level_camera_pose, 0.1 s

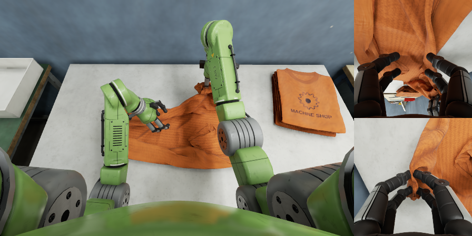R 155 577 463, 14 99 7, -22 10 -97, 0, tips 18 -8 148, 18 7 148, -18 8 148, -18 -6 148. L -62 617 306, 46 88 12, -18 -5 98, 50, tips 19 33 147, 18 -33 146, -18 -33 147, -18 33 147. Base. Head 0 63. Camera 718, 0 89 45, 100 0 0
R539644366514599507478510403000t500500500i500500500m500500500r500500500 L485654327546588512482495598050t500500500i500500500m500500500r500500500 B500500500 E500500

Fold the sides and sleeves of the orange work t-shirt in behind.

R541640368520598507487510401000t500536475i500451460m500454463r500547462
